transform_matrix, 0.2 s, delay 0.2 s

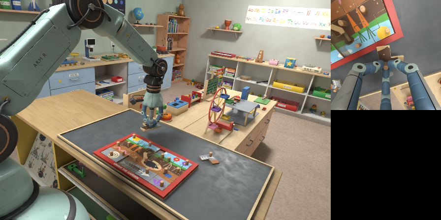R -22 -576 84, 0 -1 -100, 57 -82 1, 7, tips 0 -12 145, 10 6 145, -9 5 145. Base. Camera -556 89 511, 53 -76 -39, -80 -60 8
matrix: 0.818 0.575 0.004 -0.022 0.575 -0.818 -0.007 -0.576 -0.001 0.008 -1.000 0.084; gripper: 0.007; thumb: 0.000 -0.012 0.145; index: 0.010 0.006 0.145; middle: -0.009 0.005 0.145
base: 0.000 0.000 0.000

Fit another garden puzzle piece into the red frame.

matrix: 0.703 0.711 -0.003 -0.094 0.711 -0.703 0.002 -0.512 -0.001 -0.003 -1.000 0.084; gripper: 0.000; thumb: 0.000 -0.002 0.140; index: -0.003 -0.001 0.137; middle: 0.003 -0.002 0.137
